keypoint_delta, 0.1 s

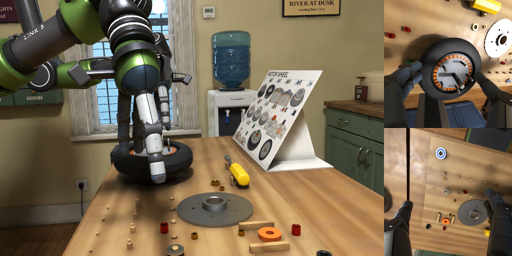R -73 116 428, 0 100 0, -39 0 92, 126, tips 0 -75 146, 12 74 147, -12 74 147. L -77 137 827, 6 96 -26, 14 -27 -95, 96, tips 0 58 146, 12 -55 146, -12 -55 146. Base. Camera 284, -1 18 98, 100 4 0

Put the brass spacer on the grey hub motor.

R500500500500500500500500500i500500500m500500500 L551519447488518539504490503t500489500i500513498m500513498 B500500500
